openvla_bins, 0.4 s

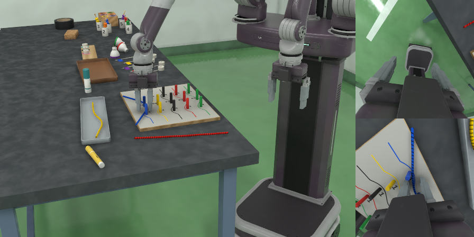R -116 -41 1650, 2 95 30, -100 1 4, 30. L 342 -56 1468, 2 91 41, -81 -22 54, 94. Camera 1470, -2 -91 -41

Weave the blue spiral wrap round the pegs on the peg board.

127 103 120 128 128 128 81 128 128 128 128 128 128 255
